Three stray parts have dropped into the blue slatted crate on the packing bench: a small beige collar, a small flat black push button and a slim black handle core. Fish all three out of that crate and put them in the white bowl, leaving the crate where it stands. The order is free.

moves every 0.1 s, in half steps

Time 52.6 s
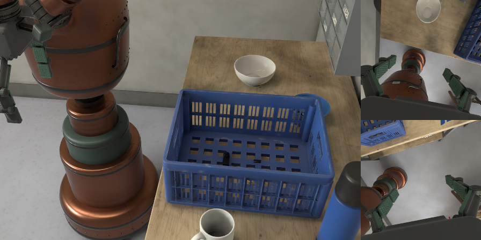C541 R420619409500600500485500401138e467561485 L500622553500600500485500401138e499571639

R500500500500500500460
R511496505500500500460 L500500512
R532494509500500500460 L501500527
R566498519500500500460 L504500553
R598512529500500500460 L508498575
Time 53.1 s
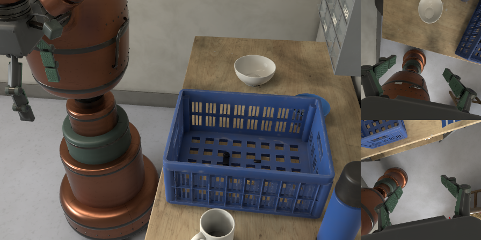C541 R427619411500600500485500401114e469562488 L500622558500600500485500401138e499571643

R620526536500500500460 L512500591
R628538538500502500460e556548568 L512500599
R627544536500502500460e552550567 L511500600e482510596
R625548536501502498460e545550566 L510498602e476508594
R626550535501502498464e543554562 L510498602e473510592
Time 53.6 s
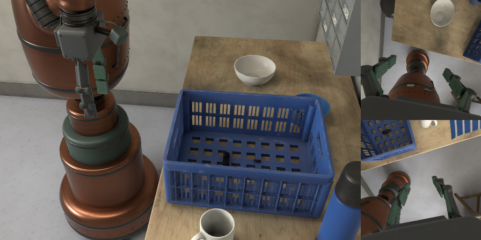C541 R453628418499600500484500401069e480572501 L502622579500600499485499401138e497574662

R627552536 L511500603e471514591
R627554536 L511500600e468516589
R625556536 L511500600
R621558534 L510498602
R621560534499502497500 L510500602
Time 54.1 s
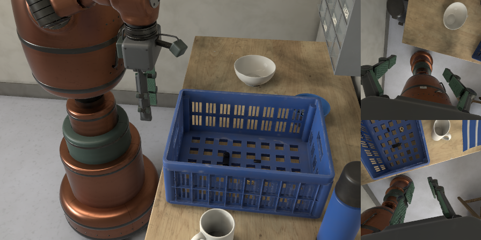C541 R480639425499600500484500401046e488585513 L505622600500600499485499401138e489577681

R622560532 L511500600
R621562534 L510500595e451514571
R620564533 L508498582
R618566532e512548529 L505498565
R618568532499502497500e512550522 L503500543
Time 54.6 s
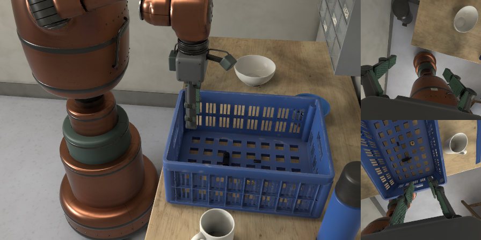C541 R505653433499600500483500402046e492597520 L507622618500600499485499401138e480581696

R618570532e511546517
R616574531e510550507
R614576530500502500500e508548503
R610580529
R608582528
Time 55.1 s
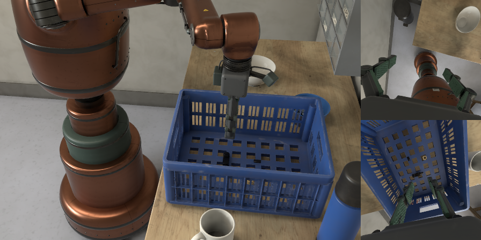C541 R530669439498600500481500402046e494608521 L507622620500600500485500401138e478581698

R604590528
R598596526
R582600520499502497500
R562598515
R539578506
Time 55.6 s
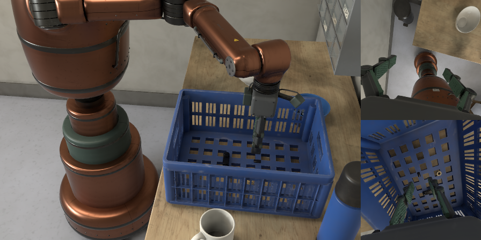C541 R548689445498600500480500402046e495620517 L507622620500600500485500401138e478581698

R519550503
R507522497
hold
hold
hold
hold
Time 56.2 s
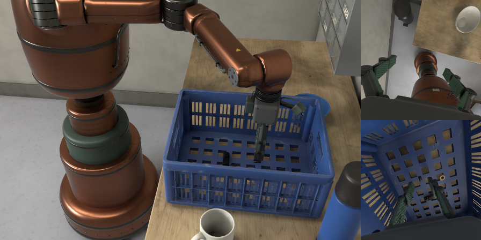C541 R549694445499600500480500402046e495623516 L507622620500600500485500401138e478581698

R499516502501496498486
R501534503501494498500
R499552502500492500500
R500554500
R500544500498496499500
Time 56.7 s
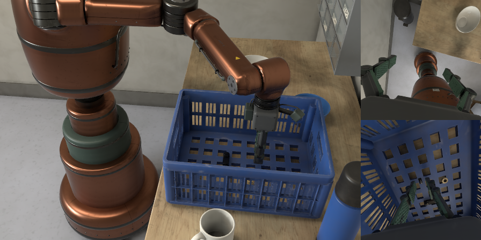C541 R549701445500600500484500401032e495627516 L507622620500600500485500401138e478581698

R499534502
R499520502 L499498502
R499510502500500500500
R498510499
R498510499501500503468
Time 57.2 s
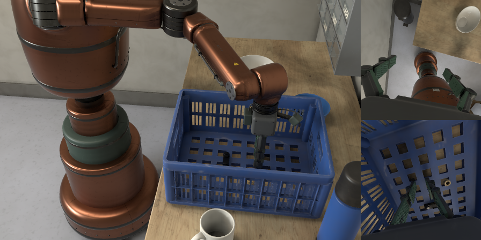C541 R549704445501600500485500401032e495629516 L507622620500600500485500401138e478581698

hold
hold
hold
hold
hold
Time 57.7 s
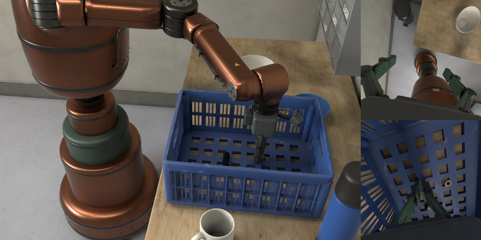C541 R549705445500600501485501401001e495629516 L507622620500600500485500401138e478581698

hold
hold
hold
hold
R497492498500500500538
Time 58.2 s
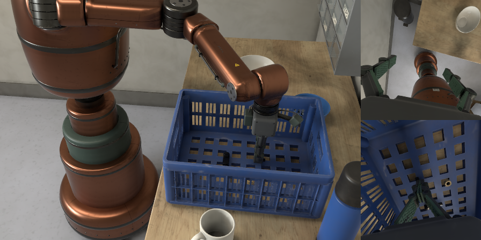C541 R549705445500600500485500401000e495629516 L507622620500600500485500401138e478581698

R497480498
R498464499
R500456500
R500464500
R498478499
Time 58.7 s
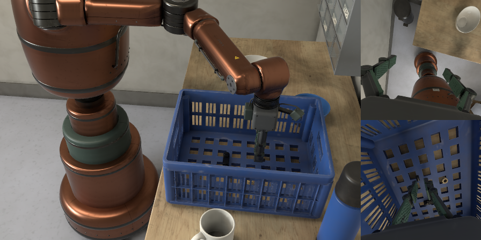C541 R549699445500600500485500401027e495626516 L507622620500600500485500401138e478581698

hold
R500496500
hold
hold
hold
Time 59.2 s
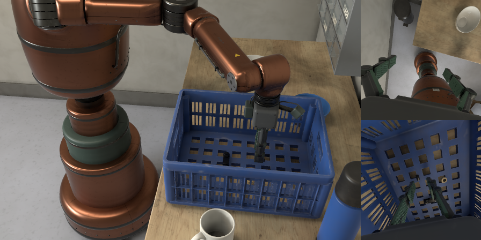C541 R549698445500600500485500401038e495626516 L507622620500600500485500401138e478581698

R513506506500496500494
R523512513500492500500
R523524513500490500500
R514534507
R504538501
